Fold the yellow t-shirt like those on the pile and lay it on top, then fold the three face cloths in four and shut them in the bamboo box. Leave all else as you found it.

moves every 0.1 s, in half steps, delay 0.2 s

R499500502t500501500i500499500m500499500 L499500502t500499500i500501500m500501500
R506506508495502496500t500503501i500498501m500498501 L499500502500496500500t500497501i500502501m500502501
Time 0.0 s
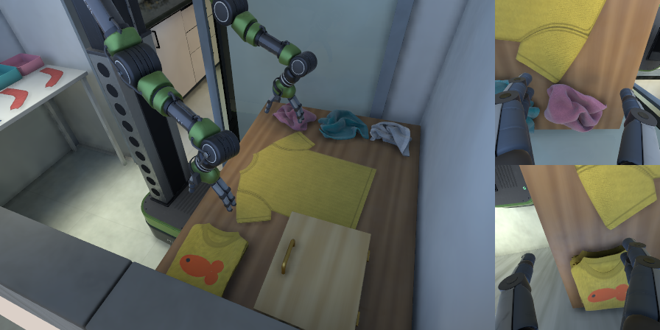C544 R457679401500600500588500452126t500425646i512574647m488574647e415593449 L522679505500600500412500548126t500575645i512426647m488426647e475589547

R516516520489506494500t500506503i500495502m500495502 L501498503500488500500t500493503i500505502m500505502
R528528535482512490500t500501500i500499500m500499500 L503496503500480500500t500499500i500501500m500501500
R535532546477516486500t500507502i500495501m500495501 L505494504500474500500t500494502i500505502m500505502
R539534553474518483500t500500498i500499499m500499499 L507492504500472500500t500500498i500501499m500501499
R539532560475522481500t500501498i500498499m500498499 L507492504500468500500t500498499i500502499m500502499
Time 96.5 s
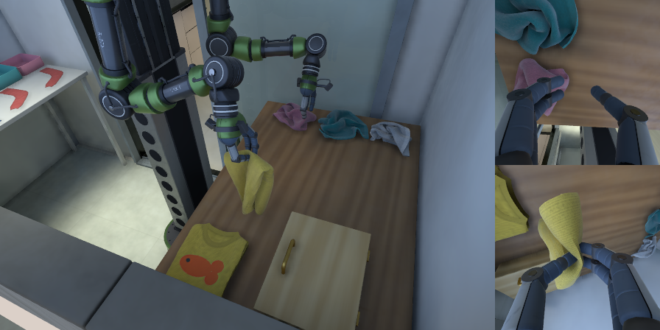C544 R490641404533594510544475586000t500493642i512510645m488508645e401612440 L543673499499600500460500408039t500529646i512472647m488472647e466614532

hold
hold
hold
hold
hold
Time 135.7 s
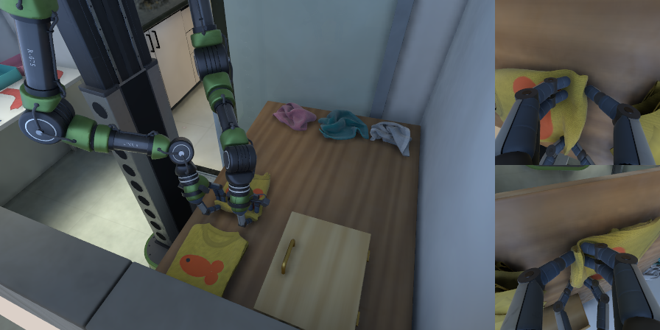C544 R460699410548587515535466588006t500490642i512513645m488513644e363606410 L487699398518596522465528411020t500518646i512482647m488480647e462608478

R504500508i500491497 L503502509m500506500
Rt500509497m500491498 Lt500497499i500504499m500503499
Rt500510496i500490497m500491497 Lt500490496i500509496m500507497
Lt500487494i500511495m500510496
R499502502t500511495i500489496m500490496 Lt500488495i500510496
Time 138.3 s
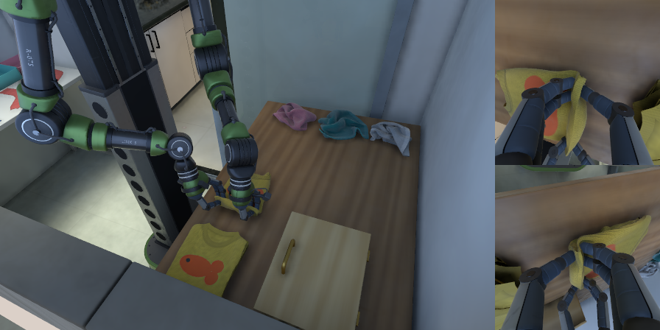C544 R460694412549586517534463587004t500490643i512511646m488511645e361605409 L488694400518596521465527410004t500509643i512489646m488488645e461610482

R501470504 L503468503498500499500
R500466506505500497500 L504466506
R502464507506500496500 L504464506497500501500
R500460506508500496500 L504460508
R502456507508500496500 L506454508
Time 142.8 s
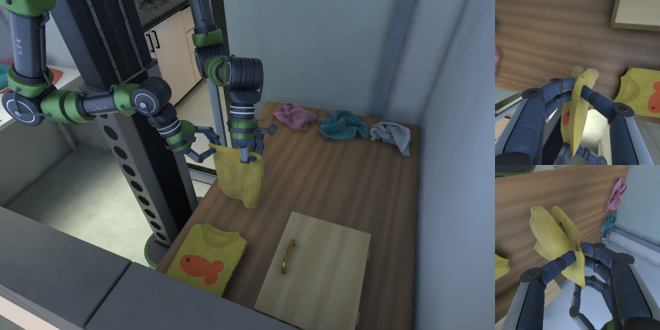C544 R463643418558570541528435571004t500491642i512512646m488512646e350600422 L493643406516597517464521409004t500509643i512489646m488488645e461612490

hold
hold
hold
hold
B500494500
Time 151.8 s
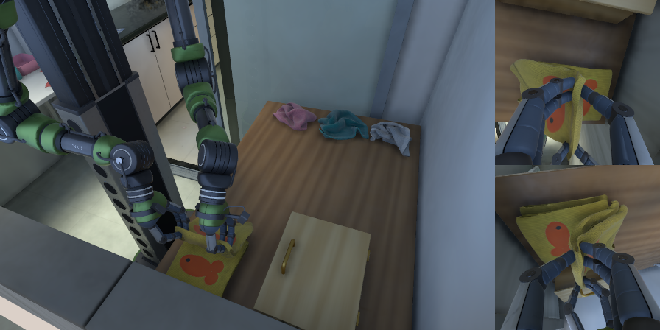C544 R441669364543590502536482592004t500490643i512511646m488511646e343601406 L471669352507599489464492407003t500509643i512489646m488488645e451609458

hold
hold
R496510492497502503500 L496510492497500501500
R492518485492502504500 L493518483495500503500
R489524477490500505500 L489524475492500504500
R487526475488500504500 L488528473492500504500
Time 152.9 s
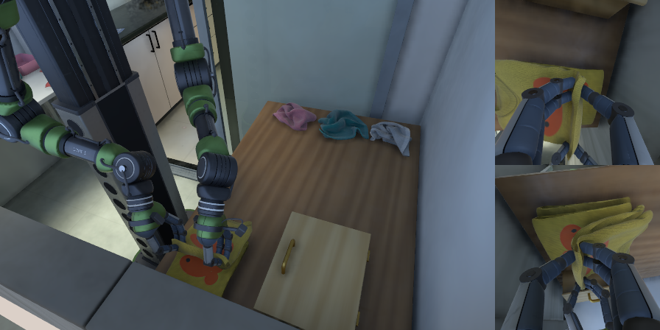C544 R439675357539592493537492593004t500490643i512511645m488511645e346602408 L468675345505598483464486408003t500509643i512490646m488488645e451607453

R490524480489500502500 L491526478492500504500
R490524480488500504500 L491524478492500504500
R490524480488500504500 L490524480492500504500
R491524482488500504500 L491524482493500502500
R491522482488500504500 L491522482493500502500
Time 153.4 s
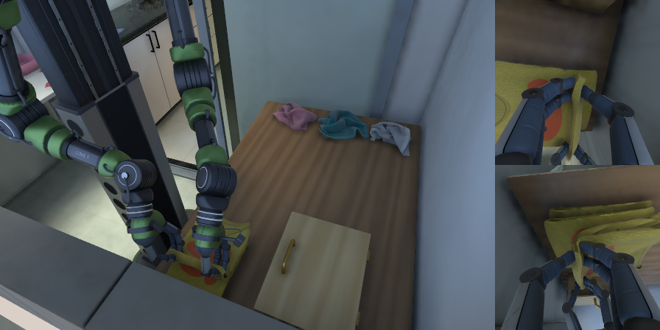C544 R437680353537592486537499593004t500490643i512511645m488511645e347602408 L466680341502598478464480409003t500509643i512490646m488488645e452606450

R491522484488500504500 L491522482493500502500
R491522484488500504500 L491522482493500502500
R492522485488500504500 L492522485493500502500
R492522485488500504500 L492522485493500502500
R494520487490500505500 L494520485492502504500
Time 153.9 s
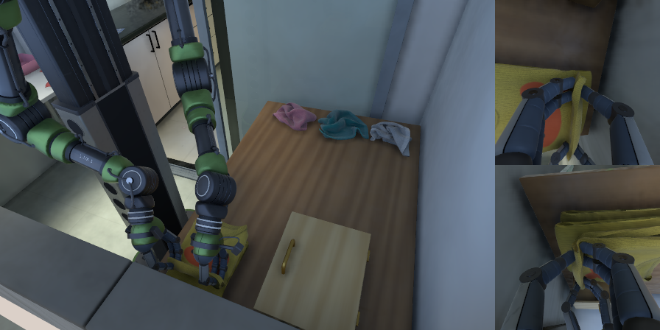C544 R435684349534592479536507593004t500490643i512511645m488511645e348603408 L465684337501597474465476410003t500509643i512490646m488488645e452604446

R494518487491500503500 L494520487
R496514492492500504500 L496514492495500503500
hold
hold
hold
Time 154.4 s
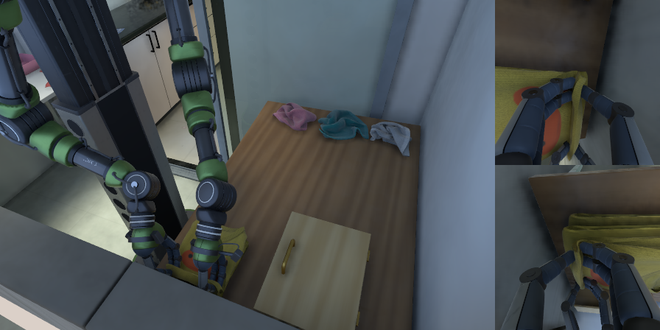C544 R434687347532591474536514592004t500490643i512511645m488511645e350604406 L464687335500596471465472411003t500509643i512490646m488488645e453602443

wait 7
R498502499498500499500 L499502497t500487494i500513495
R497502497496500501500t500513494i500489496m500490496 Lt500488494i500512495m500509496
Rt500509496i500492497m500493497 L497502495497500501500t500492497i500508497m500506498
R497502497495500503500t500499500i500501500m500501500 Lt500502500i500500499m500499500
R499502497495500503500t500493502i500505501m500506501 L499502496496500501500t500508502i500494501m500495502
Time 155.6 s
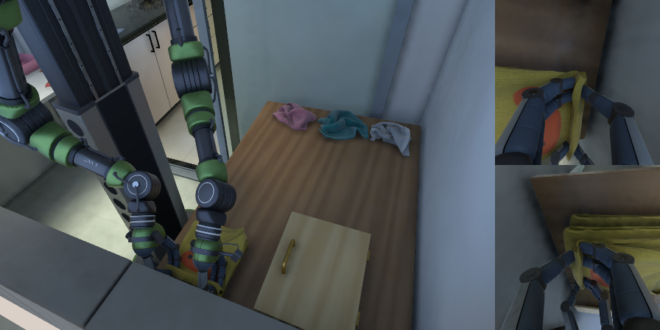C544 R434687346531591473536515592004t500490643i512511645m488511645e349604406 L464687334499595470465472411003t500510644i512490646m488488645e453602443

R499502497495500503500t500491502i500507501m500508501 L499500497496500501500t500509502i500493501m500494502
R499500497495500503500t500490502i500509501m500509501 L499500497495500503500t500511502i500490501m500491502
R501500498494500500500i500509501m500505501 Lt500506501i500494501
R501498498494500500500t500495500i500511501m500505500 L500500500495500503500t500506500i500493500m500489500
R500498500496500501500t500497500i500510501 L500500500t500502500
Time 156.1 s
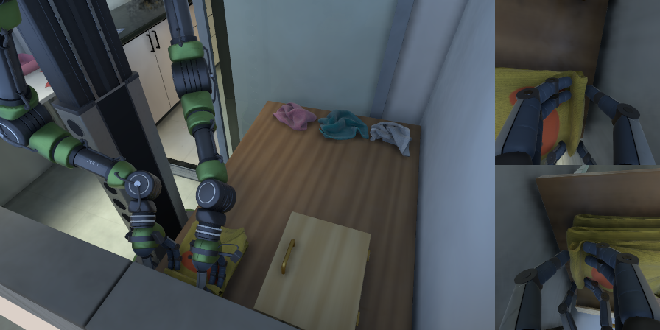C544 R434686345530591470536518591024t500478646i512519646m488520647e349604405 L463686333498595468465469411023t500522646i512481647m488482647e453602443

R499498502495500503500i500509501m500503500 L500498500496500501500t500502500i500495500m500490500
R499496502 L500496500496500501500i500495500m500492501
R501492503495500503500 L499492502
R501486503t500499500m500501500 L499486502496500501500t500501500m500495501
R501480503496500501500 L499480502i500500501
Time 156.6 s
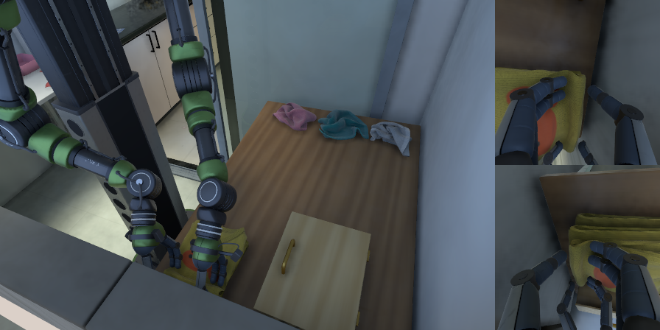C544 R434685345529590467536522591032t500476646i512527647m488523647e349604403 L463685333498594465466467412033t500524646i512475646m488474646e453603444

R501476503496500501500t500499500i500501500m500501500 L501478503495500503500t500501499i500501500
R499474504i500497500m500501500 L501474503m500502500
R501472504497500501500t500499500m500501500 L501472503t500501500m500504500
R501468504497500501500i500496500 L499468502497500501500
R501470504497500503500 L501468503496500501500m500503500
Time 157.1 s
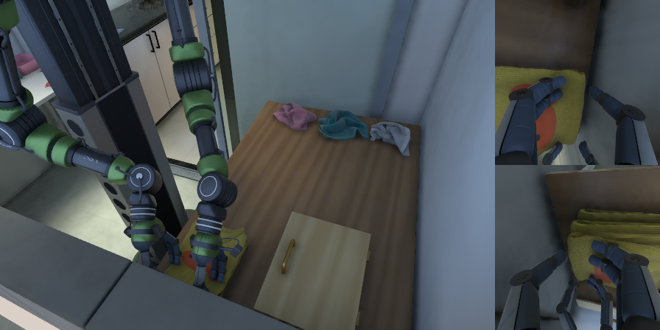C544 R434681346529589465536524590034t500475646i512527647m488524647e347603402 L463681333497593463466464413035t500525645i512475647m488472647e452605448

R501476504 L499476502
R501488503497500501500 L499486502497500501500
hold
R500500500
hold
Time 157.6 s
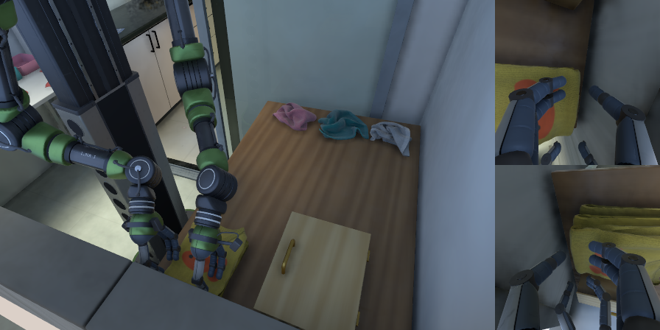C544 R434676346528589464535526590034t500474646i512525647m488525647e346603401 L463676334496592461466462414034t500526646i512475647m488475647e452606450

hold
R501492504503500499500t500499500i500501500m500501500 L506484508
R502484507m500502500 L510466514503500499500t500501500i500499500
R505478510505500497500 L518452521
R507476511505500497500t500499500i500502500 L521446526
R509474511505500497500 L526446530503500499500
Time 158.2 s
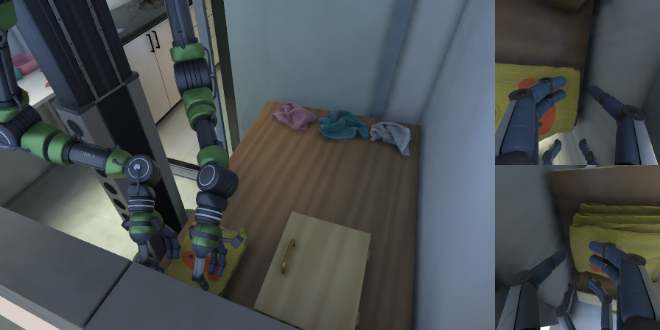C544 R434675347528589465535524590035t500473646i512526647m488526647e345603401 L465672335496592462466463413035t500527646i512475647m488475647e451607453

R509474511505500497500t500499500m500501500 L529448533m500499500
R510474514505500497500t500499500 L535452535504500499500
R510476514507500498500t500498500i500501500m500501500 L537456540
R512478515507500498500m500501500 L543458542503500497500
R513478513507500498500t500498500i500502500m500502500 L550460546500498494500t500501500i500499500m500499500
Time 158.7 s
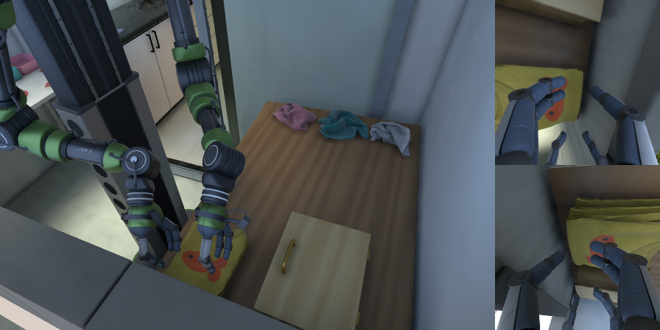C544 R436669349529590468536521591038t500472646i512527647m488527647e344602400 L470662341497593464466465413035t500527646i512474647m488474647e452609458

R512478515505500497500 L559460551
R514478515505500497500t500498500i500503500m500503500 L567460557498498493500
R516478516505500497500 L578460562498498493500
R518480515505500497500t500497500i500503500m500503500 L588462565498498493500i500499500
R523480514506500496500 L595464570498498493500
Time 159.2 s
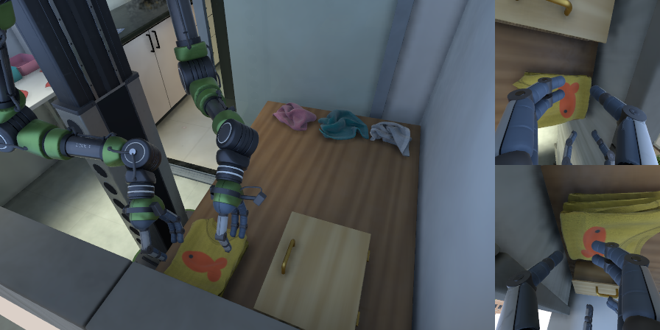C544 R439665351531591472536516592044t500469646i512530647m488530647e344602399 L482654351501593463465466413037t500528646i512474647m488473647e452611465

R523480514t500497500i500502500m500502500 L600466572498498493500
R525480515503500497500m500502500 L605468571498496493500
R527480513505500497500t500498500i500502500m500503500 L607472572498496493500t500501500m500499500
R531480515505500497500m500502500 L607476572498496493500
R533482513506500496500t500498500i500503500m500503500 L605480569498498493500
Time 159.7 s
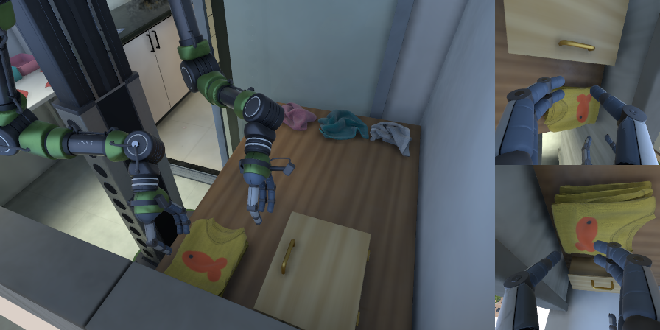C544 R443661354533591474536513592050t500466646i512533647m488533647e346604397 L501647364505592462466466413038t500528646i512473647m488473647e454612471

R535482514t500498500m500502500 L602484566498498493500
R537482515505500497500t500497500i500503500m500503500 L599488563496498492500
R540482513505500497500m500502500 L593494561496496492500
R540482513505500497500t500497500i500503500m500503500 L590498558496496492500
R542482512504500495500m500502500 L589500555496496492500
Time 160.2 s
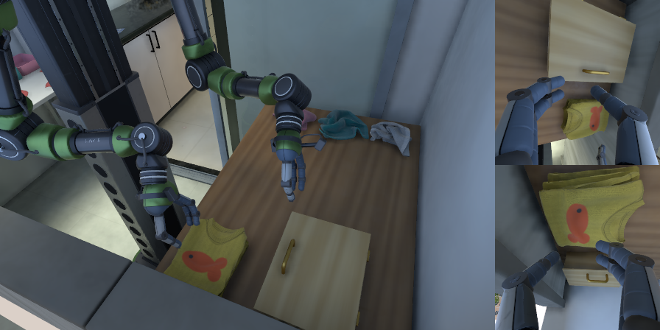C544 R450657357534591477537509593056t500463646i512536647m488536647e352606395 L521644376510591460465465413039t500529646i512473647m488473647e459611472

R544482513504500495500t500497500i500503500m500503500 L588502553496496492500
R546484513506500496500t500498500m500502500 L586502550496496494500
R548484514t500498500i500503500m500503500 L585502550496498494500
R550484515505500497500m500502500 L585502548496498492500
R552484515505500497500t500497500i500503500m500503500 L585502548496498492500
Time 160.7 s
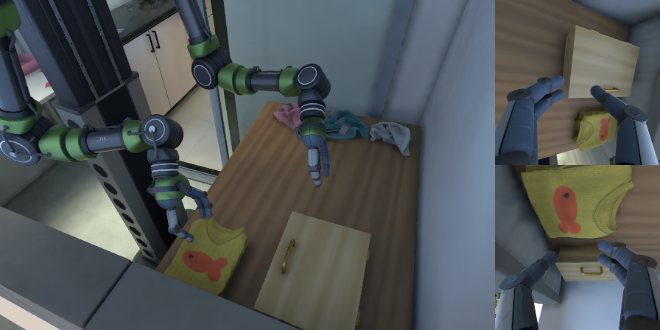C544 R459653359537591480537505593062t500460646i512539647m488539647e359609393 L538644386515589457466464413039t500529646i512473647m488473647e464610473

R552486515t500498500m500502500 L584502545496496492500
R554486514505500497500t500497500i500503500m500502500 L585500543494496492500
R556486515505500497500m500502500 L583502543494496492500
R554486514 L580502540
R540490512503498497500 L557502530497498495500
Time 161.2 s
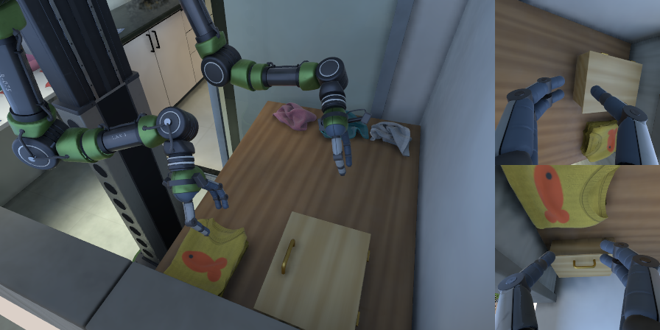C544 R469650362538591483537502593069t500457646i512543647m488542647e369612392 L554644395520587455466463414039t500529646i512473647m488473647e472608473

L534500518499498497500
hold
hold
hold
hold
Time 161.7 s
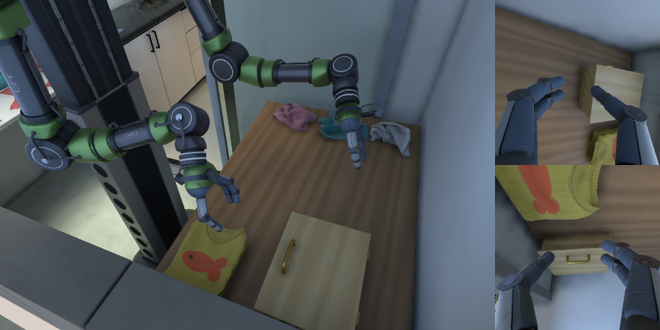C544 R474649363539591484536500593070t500456646i512543647m488543647e374613391 L562644398522586454466462414039t500529646i512473647m488473647e476607473

R507506504506512494500t500501500m500499500
R513512506514522490500t500504500i500497500m500497500
R518516508520530486500t500503500
R520520509525532483500t500505500i500496500m500496500
R522522510525534483500t500502500m500498500
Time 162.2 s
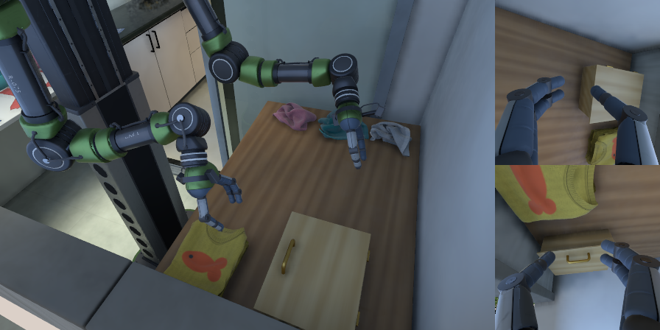C544 R476650364542590486544494590065t500459646i512541647m488541647e375613391 L562644398522586454466463414039t500529646i512473647m488473647e476607473

R522522510525534481500t500505500i500497500m500496500
R524522510523534482500t500501500m500498500
R522522510523534482500t500504499i500497499m500497499
R522522510525534483500t500501500i500497500m500498500
R522522510525536483500t500504500i500497500m500497500
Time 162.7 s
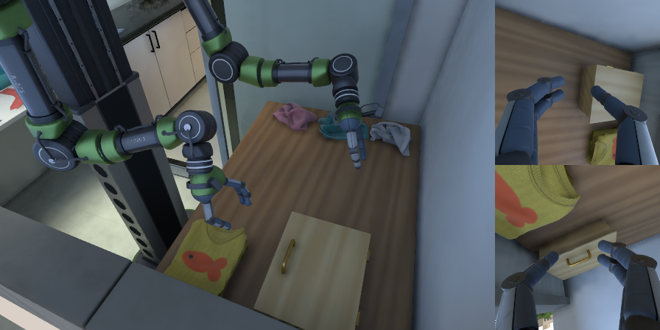C544 R481654366550586490561474575057t500463646i512538647m488537646e379614392 L562644398522586454466463414039t500529646i512473647m488473647e476607473

R524524510525536481500t500501500
R524524510525534481500t500504500i500497500m500497500
R525526508525534481500t500501500
R525526508523534482500t500504500i500497500m500498500
R525528508522534480500t500501500m500498500
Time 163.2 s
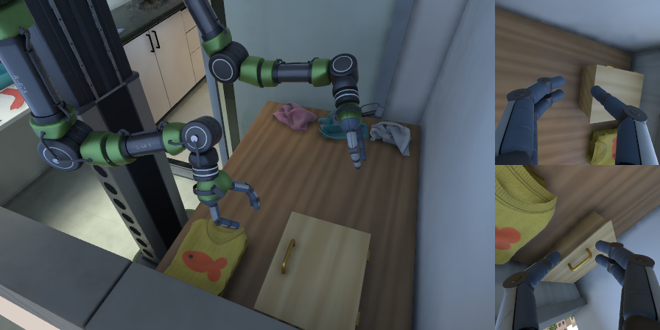C544 R486658368557581491571455554050t500467645i512534647m488534646e381614392 L562644398522586454466463414039t500529646i512473647m488473647e476607473

R526530511520534477500t500504500i500497500m500497500
R526534511519532475500t500501500
R525536513517532474500t500504499i500497499
R527538513517532474500t500501500i500497500m500498500
R527540513517532474500t500503500i500497500m500498500
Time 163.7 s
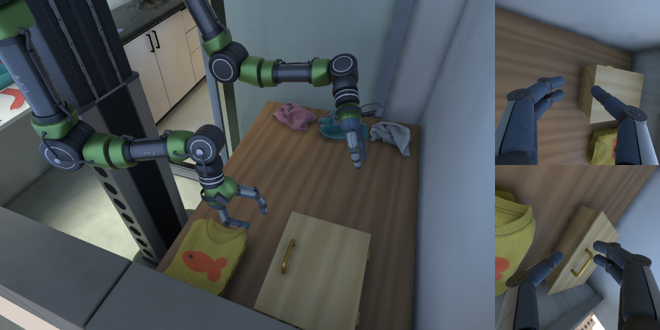C544 R492664369567574488573439530044t500470645i512531647m488531647e382614392 L562644398522586454466463414039t500529646i512473647m488473647e476607473

R528542511517532474500t500501500m500497500
R528542511517532474500t500504499i500497499m500497499
R528538510517532474500t500501500i500498500m500497500
R528536510517532474500t500503500i500498500m500498500
R529532508517532474500t500508498i500494499m500494499
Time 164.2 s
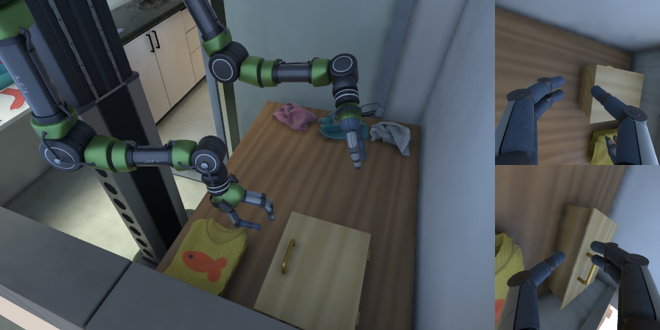C544 R498671371575563480566425508036t500474645i512527646m488527646e382614391 L562644398522586454466463414039t500529646i512473647m488473647e476607473

R528530505517532474500t500500501i500499500m500499500
R527524503517532474500t500504499i500496499m500496499
R525518500517532476500t500498501i500499501m500499501
R524512498510524482500t500503499i500498500m500498500
R523506495506514489500t500499501i500500501m500499501
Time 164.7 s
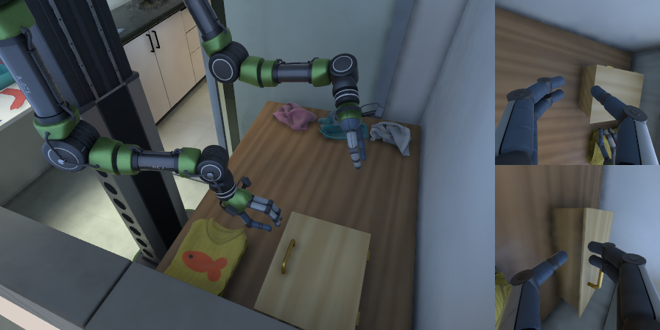C544 R504676372579553470551415486028t500478645i512523646m488523646e384614391 L562644398522586454466463414039t500529646i512473647m488473647e476607473

R523504493t500501500i500499500m500499500
R524502491t500498501i500500501
R522502491
R522502491t500500501i500499500
R522500491t500500501i500500499
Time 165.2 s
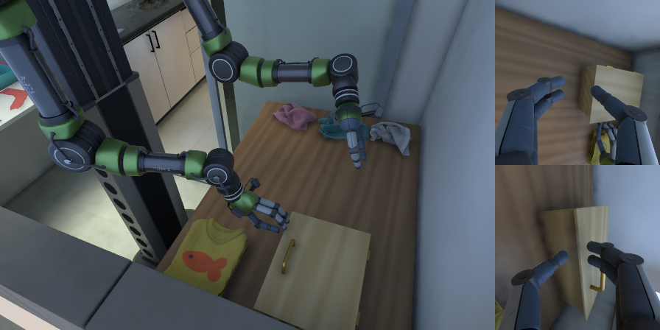C544 R508677370580550466546413481028t500477645i512522647m488522646e388614391 L562644398522586454466463414039t500529646i512473647m488473647e476607473

R522500491t500501500
R523500489t500500499
R523502489
Rt500499500
hold
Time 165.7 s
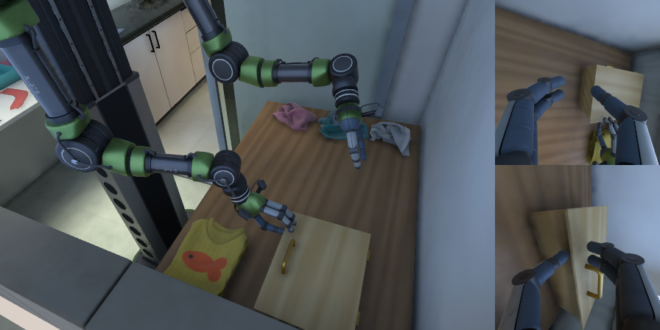C544 R513677368580550466546413481028t500477645i512522646m488522646e393614390 L562644398522586454466463414039t500529646i512473647m488473647e476607473

R503500499
R500500500
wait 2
R500498500i500501501
R500494500t500504499i500498500m500498500
R500490500t500502500i500498500m500499500
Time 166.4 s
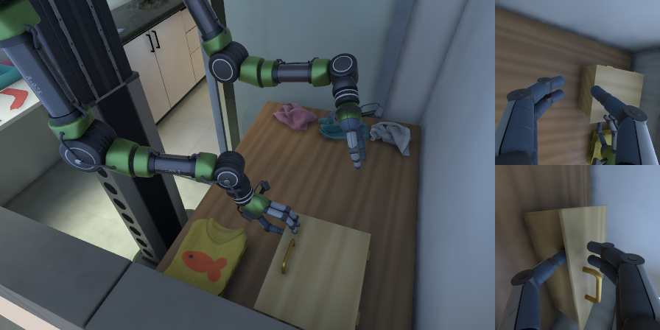C544 R514677367580550466546413481029t500476646i512523646m488522646e394614390 L562644398522586454466463414039t500529646i512473647m488473647e476607473

R497488501t500504499m500498499
R497486501t500505498i500496499m500496499
R500482500t500506498
R500480500t500506498i500496499m500496499
R503476499t500507498i500496499m500496499
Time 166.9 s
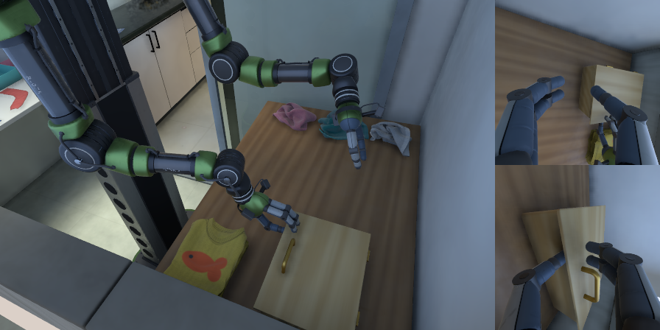C544 R514674368580550466546413481021t500480644i512519646m488519645e394614390 L562644398522586454466463414039t500529646i512473647m488473647e476607473

R503472497t500506499
R505468497t500496502i500503501m500503502
R508466496
R509466497t500493502
R508474496t500497501
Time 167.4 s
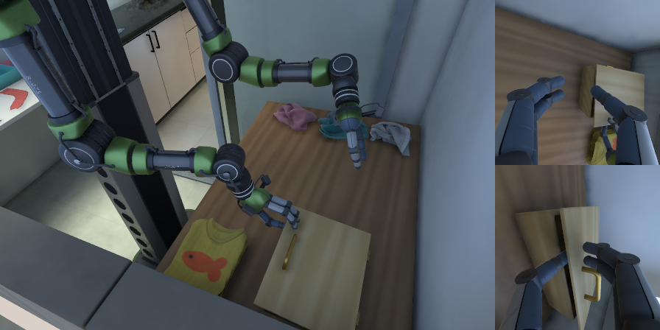C544 R515669367580550466546413481022t500479646i512518646m488518646e394614390 L562644398522586454466463414039t500529646i512473647m488473647e476607473

Rm500501500
Rt500501500
Rt500503500
Rt500503499
Rt500504499
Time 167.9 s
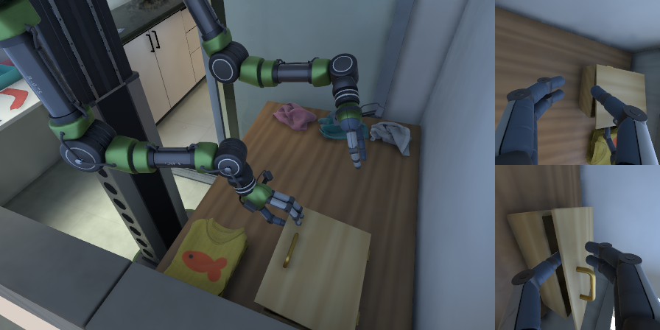C544 R516666367580550466546413481027t500475647i512520646m488520647e395614390 L562644398522586454466463414039t500529646i512473647m488473647e476607473

R499500502t500504499
R502490501t500504499
R504480499501500503500
R509466497t500504499
R515456494503500505500t500503499
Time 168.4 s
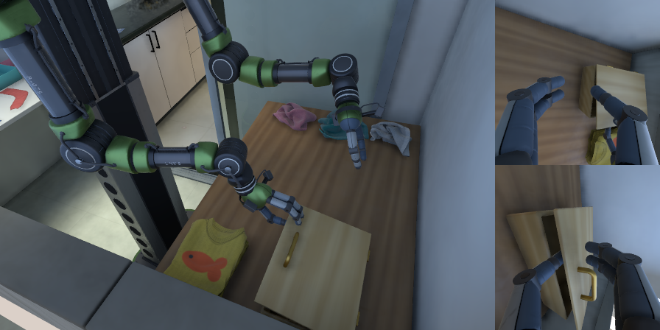C544 R517664367579550466547414481024t500478646i512520646m488520647e395614390 L562644398522586454466463414039t500529646i512473647m488473647e476607473

R520448492503500505500
R523442489504500508500t500502499m500501500
R530438487504500508500
R534436486503500509500t500501499
R539436484504500508500
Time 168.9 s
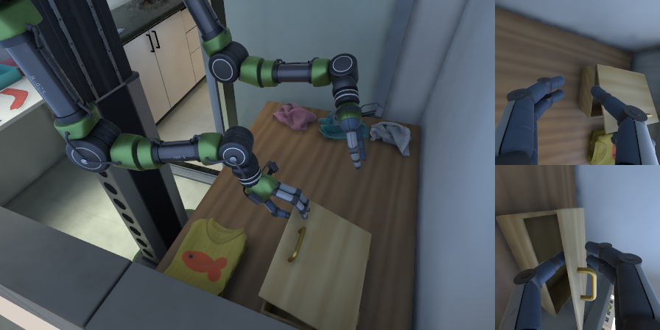C544 R521655365577554467550416479023t500480645i512520646m488520647e400613389 L562644398522586454466463414039t500529646i512473647m488473647e476607473

R542438481503500509500t500500499i500501501
R547442480503500509500
R549444479503500509500t500500501i500501500
R552448477505500510500t500500501
R554452476505500510500t500500501
